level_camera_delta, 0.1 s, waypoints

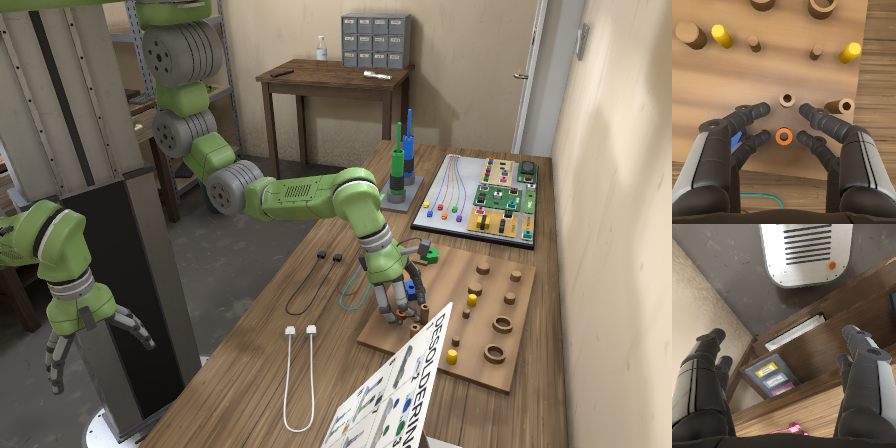R -415 586 555, 0 100 0, 78 0 63, 126, tips 18 -74 147, 18 74 147, -18 74 147, -18 -74 147. L 123 592 668, 40 90 -15, -35 0 -94, 31, tips 18 24 146, 18 -23 146, -18 -23 147, -18 24 147. Base. Camera 1427, -1 51 86, 100 3 0

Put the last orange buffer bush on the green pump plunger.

R501500501500500500500 L500501500500500500481t500490500i500510500m500505500r500494500 B500500500
